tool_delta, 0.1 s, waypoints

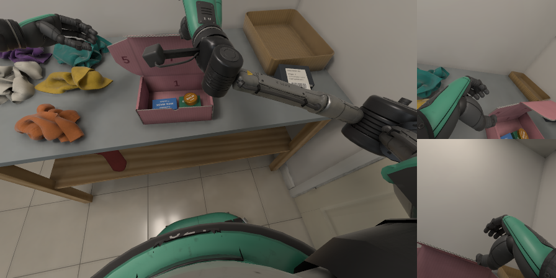R -54 192 438, -36 50 79, 4 -83 55, 51, tips 15 14 125, 21 80 125, 4 80 126, -13 80 122, -28 82 109. L -333 283 486, 88 47 9, 11 -1 -99, 51, tips 15 -14 124, 21 -79 125, 4 -80 125, -12 -81 122, -28 -83 109. Base. Camera 1284, 2 86 50, 100 -2 0

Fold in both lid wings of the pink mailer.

R473523495514512510501t500500500i500499500m500500500r500500500 L500500499501500500501t500500500i500501500m500500500r500500500l500500500 B500501500
